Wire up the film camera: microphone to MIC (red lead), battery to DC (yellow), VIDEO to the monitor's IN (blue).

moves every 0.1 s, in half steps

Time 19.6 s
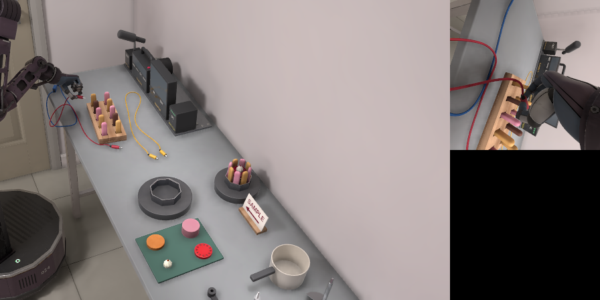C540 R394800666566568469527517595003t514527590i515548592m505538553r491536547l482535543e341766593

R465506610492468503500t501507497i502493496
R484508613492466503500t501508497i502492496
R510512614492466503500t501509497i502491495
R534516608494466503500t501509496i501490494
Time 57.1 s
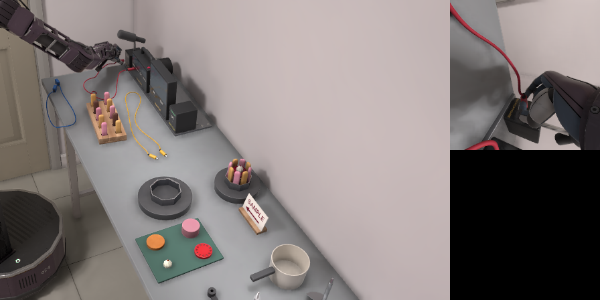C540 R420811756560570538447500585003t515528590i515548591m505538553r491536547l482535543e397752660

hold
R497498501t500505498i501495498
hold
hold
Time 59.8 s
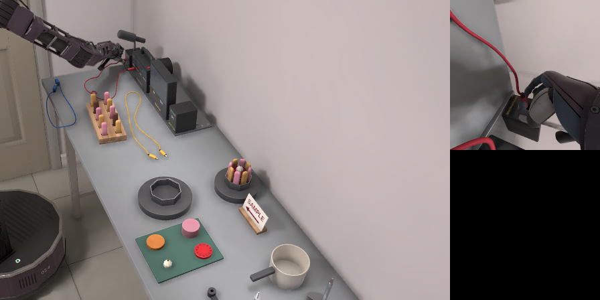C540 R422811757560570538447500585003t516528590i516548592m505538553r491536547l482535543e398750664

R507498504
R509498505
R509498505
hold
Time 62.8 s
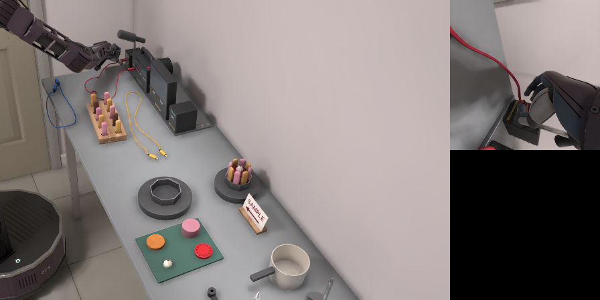C540 R418811756560570538447500585008t515524591i515554592m505536562r491534555l482532550e396753661

Ri500495500
Rt500501500i501495500
Rt500497500i501495500
Ri500495500
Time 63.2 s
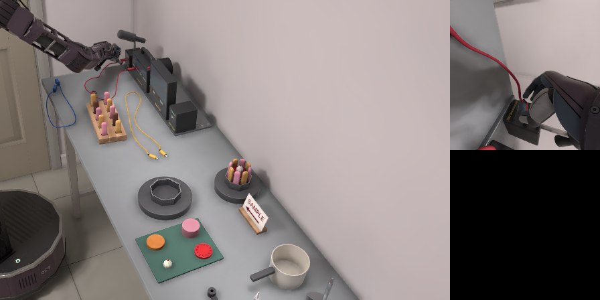C540 R418811756560570538447500585004t515525591i516548592m506536562r491534555l482532550e396753660

Ri500495500
Ri500495499
Ri501495499
Ri500497499
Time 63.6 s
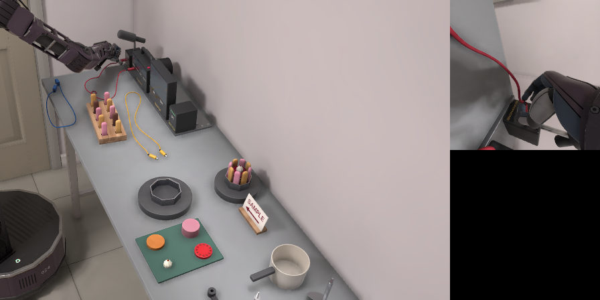C540 R418811756560570538447500585004t515523591i516543592m506536562r491534555l482532550e396753661

Rt500503499
Rt500507497i501496497m500500498r500500498l501501498
Rt500509497i501494496m500500497
Rr500500497
Rt500505498i501495497m500500497l500500498
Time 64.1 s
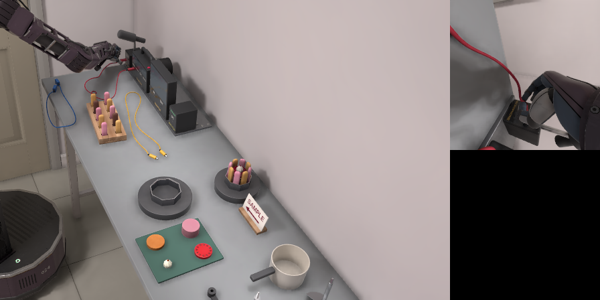C540 R418811756560570538447500585000t515527590i516542591m506536560r491534553l482533548e396753661

R499498502m500500497r500500498
R501498503t500505498r500500498l500500498
R504498505m500500497r500500498l500500498
R507498504t500506498i501494497r500500498
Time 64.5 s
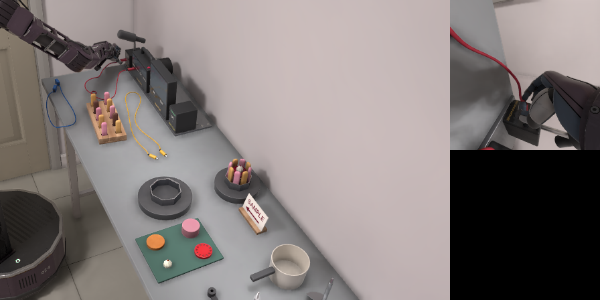C540 R418811757560570538447500585000t515527590i516542591m506536556r492534551l482533546e396753661

R511498506t500507498i501493496m500500497r500500498l500501498
R512498506r500501498
R514498507m500501498r500501498l500501498
R514500507
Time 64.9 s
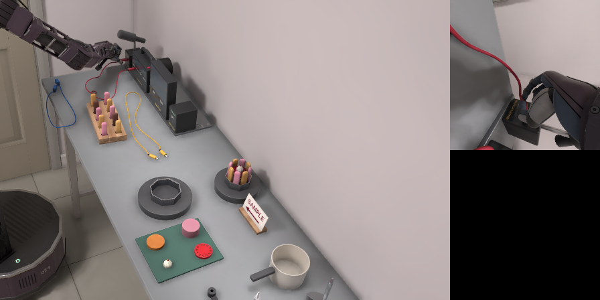C540 R419811757560570538447500585000t517528589i518542591m506537554r492535549l482534544e397752662

R514498507i500493496r500501499l500501499
R514496507
hold
R514496507
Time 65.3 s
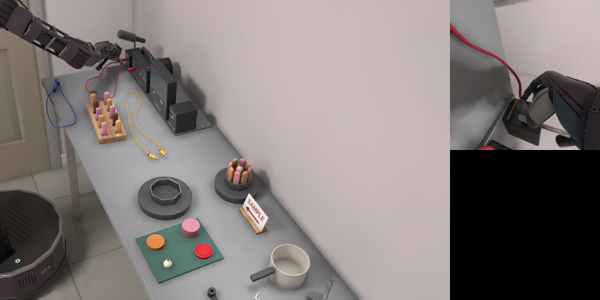C540 R420812757560570538447500585000t517528589i517542591m506537553r492535548l481535543e397751663

hold
hold
R518496509
R521496511
hold
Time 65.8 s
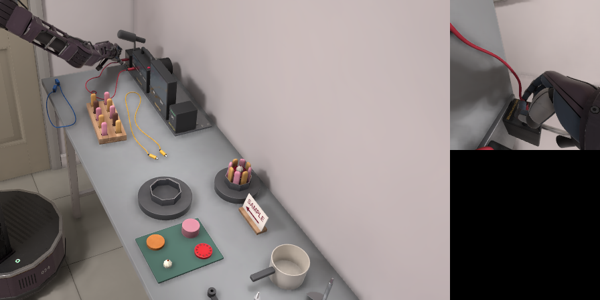C540 R420812758560570538447500585000t517527589i517542590m506537553r492535548l481535543e397750664

hold
R511496506
R502496501
R495498497
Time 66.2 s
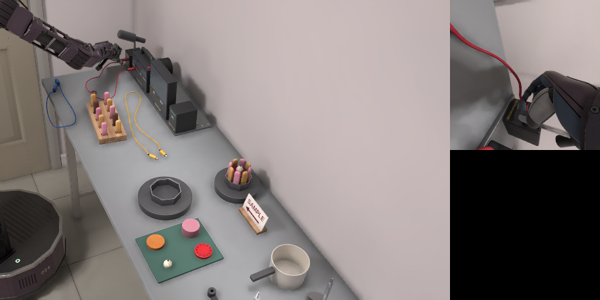C540 R420812757560570538447500585000t516528589i516542591m506537553r492535548l481535543e396751663

R491498495
hold
Rt500507497i502492495r500501499
R494498499
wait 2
Ri501494496
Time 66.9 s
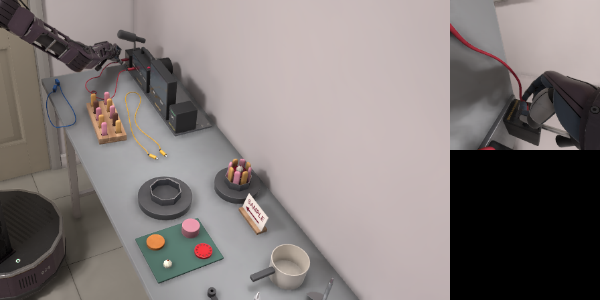C540 R419812757560570538447500585000t515528590i516542592m506537553r492536547l481535543e396753661

Rt500503499i500501498m500500502r500499501l501498502
Rt500499500i499509500m500500505r500499504l501498505
Rt500498500i498512500m500498507r500498505l501498506
Rt501498500i498511501m500499507
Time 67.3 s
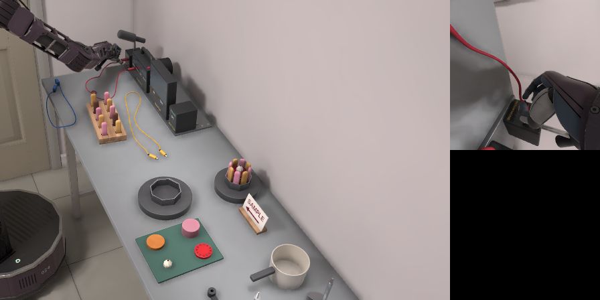C540 R419812757560570538447500585004t514526591i516548591m506537557r492535550l482533547e396753661

Rt501499500i499505501l500500503
R496498498t501499500i499501500m499501503r500500502
Rl500500501
R496498498m500500501r500500502
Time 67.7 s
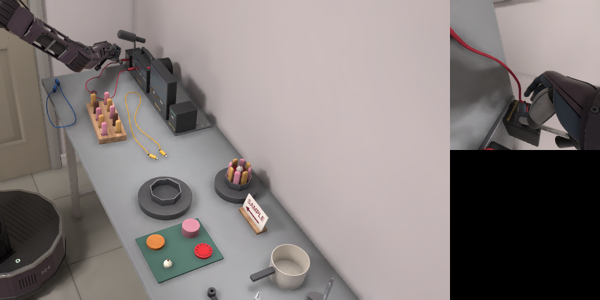C540 R419812757560570538447500585008t514525591i515553592m505537562r492534553l482533550e396753661

Rr500500502
R496496498t501501499
R496496498
R488488494t500495499i499505500
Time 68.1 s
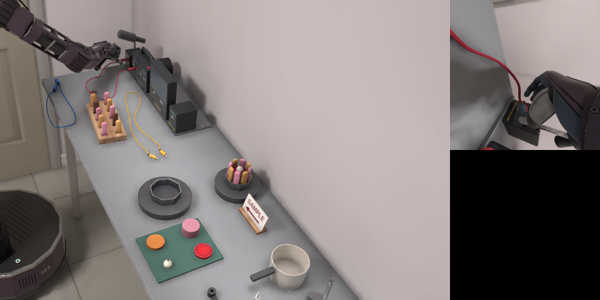C540 R418811756560570538447500585008t515525590i515553592m506536563r492534555l482533550e396753661

R474472484t499494499
R476460460500504500500t499495500
R496456430501512498500
R519464408501518498500t500500501
